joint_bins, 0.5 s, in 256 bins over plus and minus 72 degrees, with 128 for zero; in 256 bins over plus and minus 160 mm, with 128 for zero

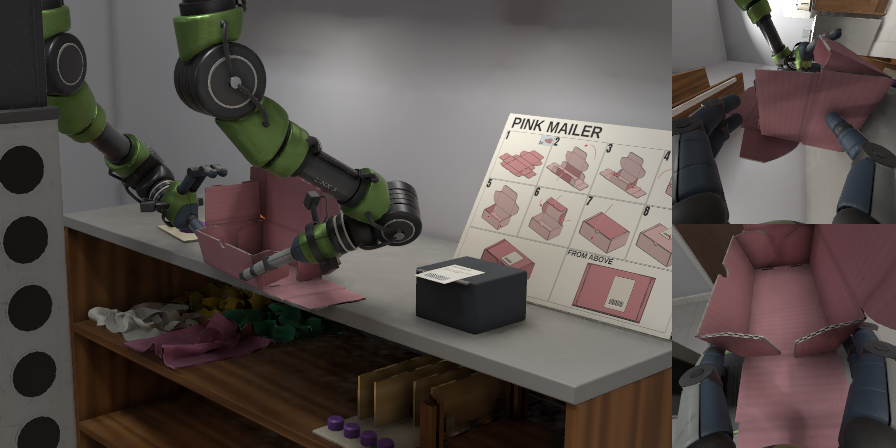R joints 15 0 59 39 -114 -33, 340 -101 31, 12 85 -51, 99 -14 -1, 126, tips 0 -75 145, 12 74 146, -12 74 147. L joints 25 -2 59 52 -90 -129, 360 115 101, 4 -99 15, 1 -15 -99, 93, tips 0 56 145, 12 -55 147, -12 -54 147. Torso joints 827. Base. Camera -735 -1424 476, 65 73 -21, 75 -67 0

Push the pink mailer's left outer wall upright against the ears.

128 128 128 128 128 128 255 128 128 128 128 128 128 128 128 128 128 131 120 129 130 124 103 128 114 128 128 141 128 128 141 128 128 128 128 128
